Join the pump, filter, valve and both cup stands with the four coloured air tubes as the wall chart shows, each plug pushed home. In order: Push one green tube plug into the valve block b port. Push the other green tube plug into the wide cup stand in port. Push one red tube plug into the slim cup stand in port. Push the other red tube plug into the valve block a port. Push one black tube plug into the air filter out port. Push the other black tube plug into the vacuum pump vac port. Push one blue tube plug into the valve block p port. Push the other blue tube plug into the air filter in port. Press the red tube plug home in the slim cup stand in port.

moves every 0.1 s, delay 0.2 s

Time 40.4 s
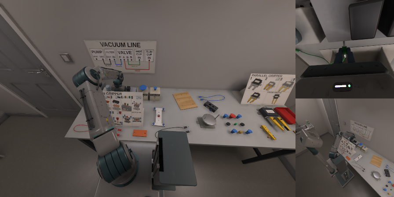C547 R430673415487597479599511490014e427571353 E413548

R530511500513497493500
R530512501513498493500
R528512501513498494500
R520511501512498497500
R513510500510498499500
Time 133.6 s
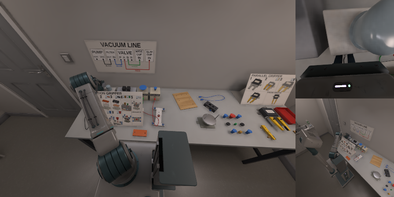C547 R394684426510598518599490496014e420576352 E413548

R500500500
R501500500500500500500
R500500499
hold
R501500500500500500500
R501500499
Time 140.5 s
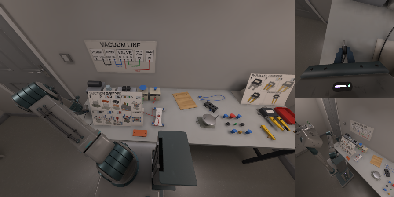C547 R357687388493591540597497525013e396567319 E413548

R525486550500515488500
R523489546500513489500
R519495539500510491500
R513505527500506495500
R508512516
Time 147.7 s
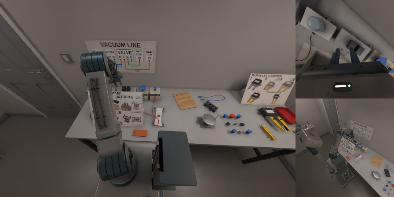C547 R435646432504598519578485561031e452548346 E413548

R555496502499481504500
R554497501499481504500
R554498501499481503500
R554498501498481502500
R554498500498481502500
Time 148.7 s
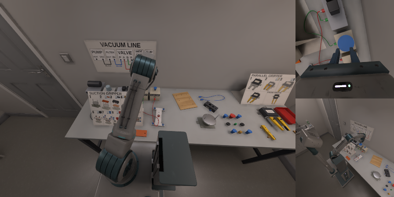C547 R493644434483598509521494598031e497554347 E413548

R550500500498483500500
R540500499498486500500
R528500499499491500500
R513499500499495500500
R504499500
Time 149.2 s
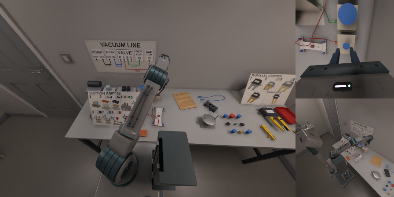C547 R519643434481598499490499599031e509568351 E413548

hold
hold
hold
B496500500
B488500500
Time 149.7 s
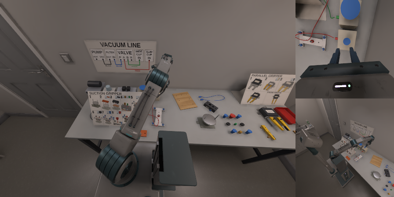C547 R523643434481598497486500599031e510571352 E413548

B478500500
B469500499
B461500498
B453500497
B446500498
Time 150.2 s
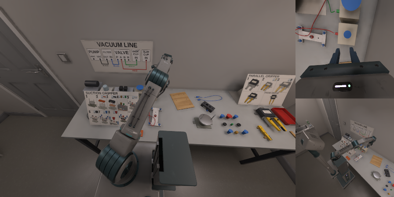C547 R523643434481598497486500599031e509571352 E413548

B441500498
B436500499
B432500499
B430500500
B429500500
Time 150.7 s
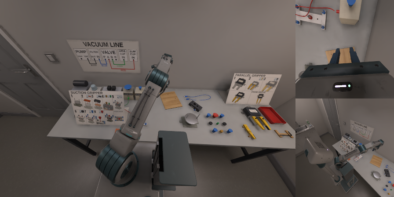C547 R523643434481598497486500599031e511571352 E413548

B428500500
B429500500
B431500500
B434500500
B439500500
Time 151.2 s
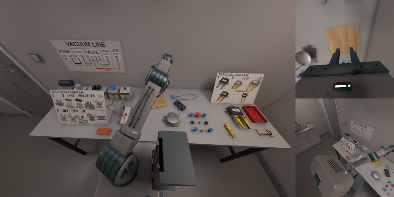C547 R523643434481598497486500599031e506571353 E413548

B445500500
B451500500
B458500501
B466500501
B475500500
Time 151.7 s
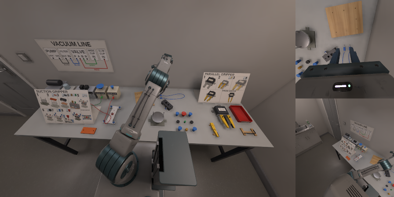C547 R523643434481598497486500599031e508571352 E413548

B484500500
hold
hold
hold
hold
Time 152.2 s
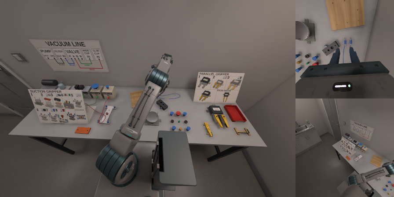C547 R523643434481598497486500599031e510571352 E413548

hold
hold
R500512500 B500500500
R500525500
R501541499500501500500
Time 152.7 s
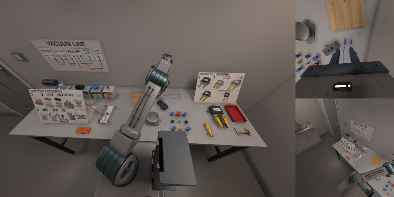C547 R523643434481598497486500599031e510571352 E413548

R501549499
R500555499500501500500
R500556500500501500500
R500553500
R501547500
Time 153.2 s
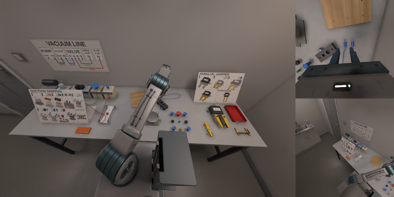C547 R523670434481598497487500599031e513583356 E413548

R500536499501501499500
R500525499
R500513500
hold
hold
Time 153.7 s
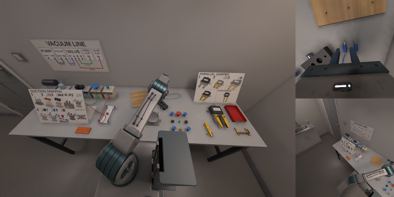C547 R524687434481598498488500599031e514591359 E413548

hold
hold
R500502500499500501500
R500503500
R500505500
R500504500
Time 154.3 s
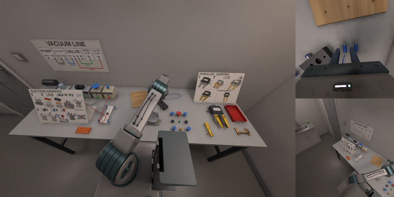C547 R524688434481598498488500599031e514593359 E413548

R500504499
R500504500
R500505500
R500505500
R500505500
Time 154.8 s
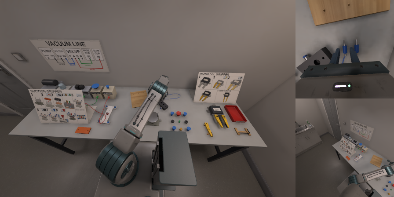C547 R524690434481598497488500599031e514595359 E413548

R500505500
R500504500
R500504500
hold
R500500500500500500469
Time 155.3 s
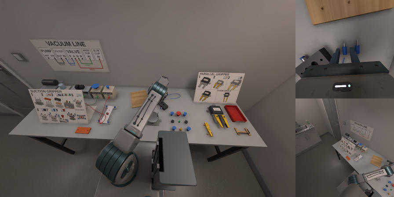C547 R524693434481598497488501599031e514597360 E413548

hold
hold
hold
hold
hold
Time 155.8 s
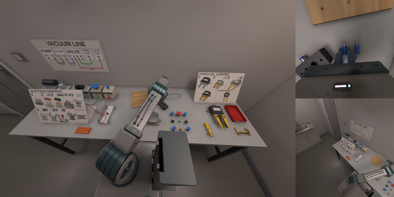C547 R524693434481598497488500599014e514597360 E413548

R500488500
R500474500
R500459500
R499451500501499499500
R498445502503499498500
R496444502505498497500
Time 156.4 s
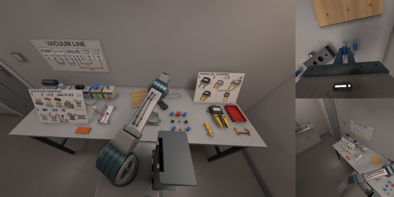C547 R524681434481598498488500599014e513590358 E413548

R495444503508498496500
R494444505510497496500
R494444505511497495500
R494444505511498495500
R493443505512498495500
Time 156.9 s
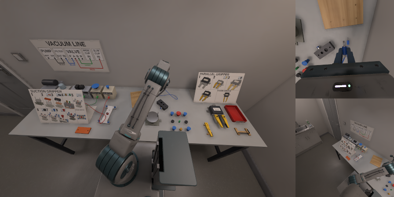C547 R521651436487599511484487598014e510567350 E413548

R493443506512498495500
R493444506512498495500
R493444506512499496500
R493443505512499496500
R492443505512499496500
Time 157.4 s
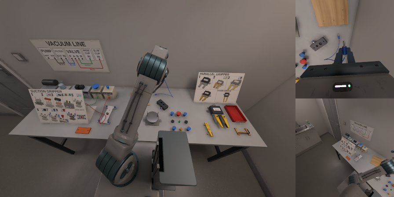C547 R518621439496595532478468592014e504547338 E413548

R492443505512499496500
R493443506513500497500e491482478
R493442505513500497500e492484480
R493442505512500497500
R492442505512501497500
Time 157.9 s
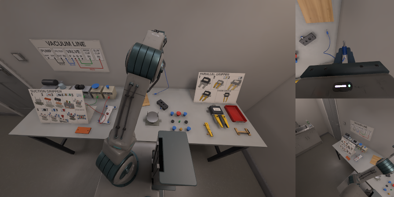C547 R513591441501585552475450583014e498535326 E413548

R493443505512502498500
R494443503511503500500
R495444501508505502500
R497453498504509504500
R499464496501511506500
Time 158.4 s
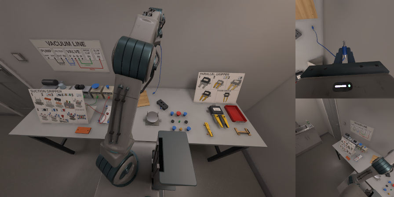C547 R510560443505573568476434572014e492529318 E413548

R500470494500511506500
R501471494500511506500
R500471494500511507500
R501472494500511508500
R503476492500514510500
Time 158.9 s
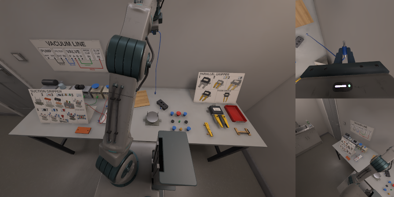C547 R509541440511572568498431573014e488528319 E413548

R504480489499517514500
R505487487499519517500
R506495487500519519500
R506499488502518519500
R505498489504517517500
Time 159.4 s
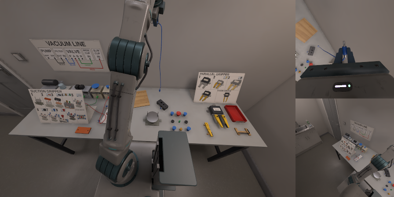C547 R511531435512576564535436569014e487530323 E413548

R505498490504515514500
R505498492505513512500
R504498494505512510500
R504498494506511508500
R503498495506510507500
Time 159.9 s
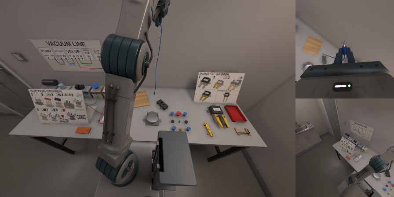C547 R514531430509574567568447550014e487527316 E413548

R503498495506509507500
R503498496505507506500
R502499497503505504500
R501499499502503501500
hold
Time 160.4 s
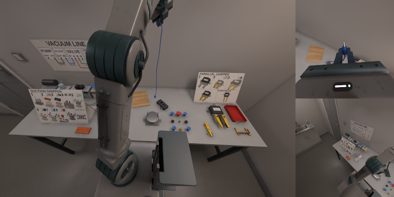C547 R516530428511568572582452533014e484523309 E413548

R500500500500500500500
hold
hold
B503500500
B510500500
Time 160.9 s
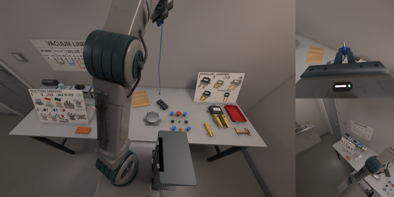C547 R516530428512568573582452531014e484523307 E413548

B521500500
B533500500
B544500500
B552500500
B559500500
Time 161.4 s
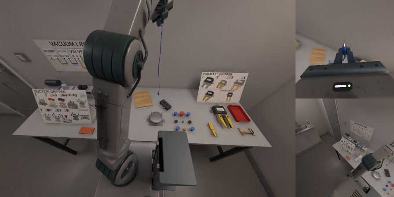C547 R516530428512568573582453531014e486523307 E413548

B564500500
B567500500
B568500500
B568500500
B565500500
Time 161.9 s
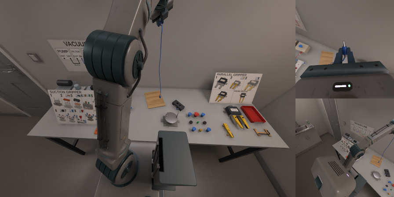C547 R516530428512568573582452531014e488523307 E413548

B560500500
B553500500
B545500500
B535500500
B524500500
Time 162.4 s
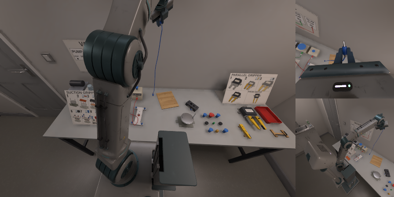C547 R516530428512568573582452531014e487523307 E413548

B512500500
hold
hold
hold
hold
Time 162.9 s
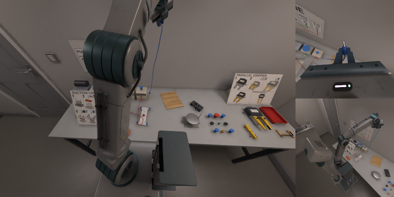C547 R516530428512568573582452531014e484523307 E413548

hold
hold
hold
R502504497497500501500
R504510494495501502500
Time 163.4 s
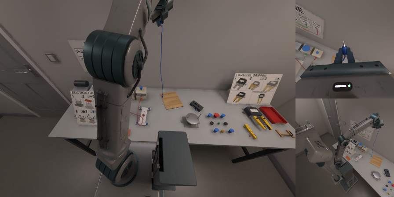C547 R516530428512568573582452531014e484523307 E413548

R504518495492501503500
R501525497491501504500
R500529500491501504500
R500530501491501504500
R499530500490501505500
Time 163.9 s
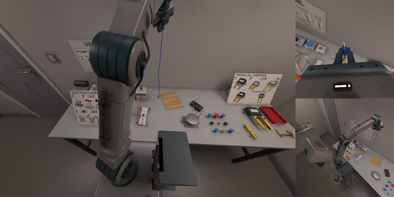C547 R517538426509576564585460535014e485524310 E413548

R498532499489501505500
R495538497487501505500
R492544495485501505500
R489549496484501505500
R486552498484501504500
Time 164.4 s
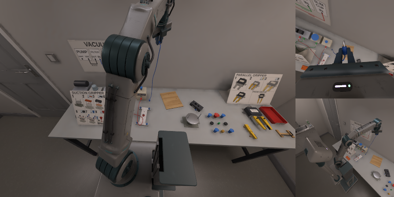C547 R516556425503588547588475540014e487527316 E413548

R484553499485501504500
R482551499486501504500
R478548498487502503500e501510517
R472546498489503502500e497508514
R465541497491504500500
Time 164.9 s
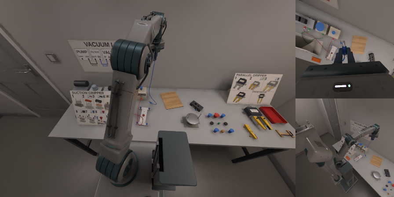C547 R508584424497598521591493542014e488532326 E413548

R459537496493505498500
R456534495494506497500
R455533495494506497500
R455533495494506497500
R455534495493506498500
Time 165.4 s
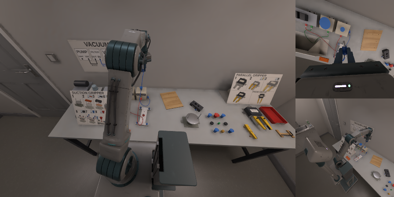C547 R488605422500600507594497534014e482535331 E413548

R456535495492506498500
R457536495491506498500
R457536495490506498500e483519523
R456536495490506498500e483523524
R457537495490506498500
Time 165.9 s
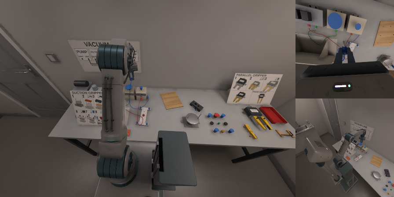C547 R465623420505600492597497524014e471539339 E413548

R458538495489505499500
R458537495489505499500
R458537496490506499500
R457537496491506500500
R458537497493505501500
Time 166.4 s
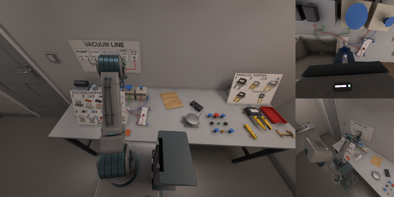C547 R442643417506596473599498514014e460554352 E413548

R461534497497504501500
R465530498500504500500
R469525498502504501500
R473522499503503501500
R474520500505502501500
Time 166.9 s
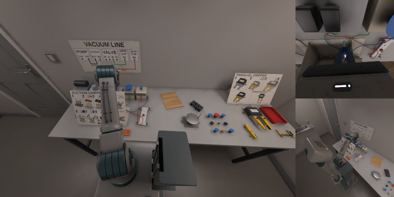C547 R421661416503594465600499506014e449570361 E413548

R473520501507502501500
R474520501510503500500
R475519502512503500500
R475517501513502500500e487493493
R476517502513502500500
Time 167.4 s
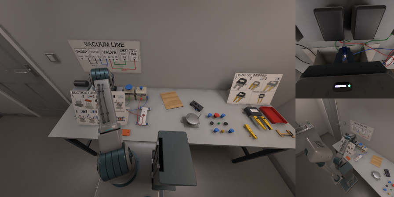C547 R407672415501597476600499501014e441574360 E413548

R477517502513502500500
R478517502514502500500
R484515503513501500500
R491512503511501500500
R497507502507500500500
